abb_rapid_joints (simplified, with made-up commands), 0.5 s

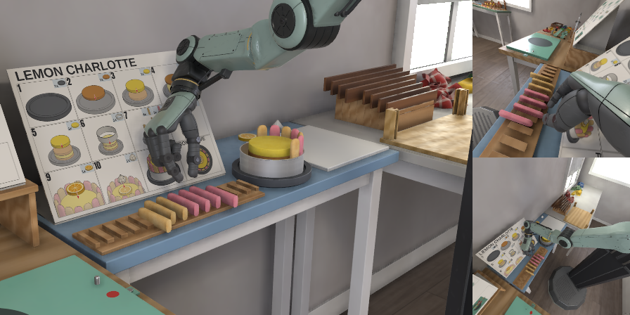R joints 67 38 40 34 -101 -87, 368 -411 58, -20 33 -92, 89 45 -4, 6, tips 20 38 148, 21 74 150, 8 52 90, -14 48 79. Torso joints 778. Base. Camera 590 749 486, -26 -91 -32, -96 27 2
MoveAbsJ [67.3,37.8,40.3,34.1,-100.5,-86.8], v10, fine, tool0;
g_MoveTo 6.0;
Set_thumb [19.6,38.1,148.4];
Set_index [21.5,74.4,149.7];
Set_middle [8.1,52.1,89.8];
Set_ring [-13.5,48.4,79.5];
Set_torso [777.5];
Set_base [0.0,0.0,0.0];

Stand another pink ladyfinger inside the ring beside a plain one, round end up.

MoveAbsJ [66.9,41.5,29.5,32.9,-95.3,-92.2], v100, fine, tool0;
g_MoveTo 11.6;
Set_thumb [19.6,34.2,148.4];
Set_index [20.4,78.4,149.7];
Set_middle [8.0,52.1,89.9];
Set_ring [-13.5,48.6,79.0];
Set_base [0.2,0.0,0.0];
